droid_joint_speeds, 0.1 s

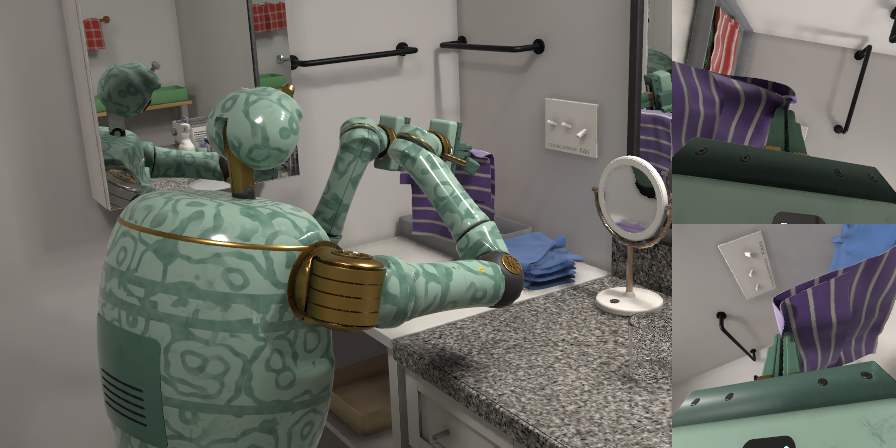R joints 88 10 -47 104 44 -103 -7, 663 -23 1160, 96 20 -21, -23 5 -97, 2. L joints 74 -6 -21 102 17 -110 -37, 690 124 1153, 96 13 -23, 24 -3 97, 2. Torso joints 208. Base. Camera -654 -1057 1508, 65 71 -28, 72 -69 -7

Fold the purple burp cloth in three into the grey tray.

[0.00, -0.01, 0.01, 0.03, 0.01, -0.05, 0.02, 1.00, 0.00, -0.01, 0.01, 0.04, 0.00, -0.04, 0.00, 0.99, 0.000, 0.087, 0.003, 0.07]
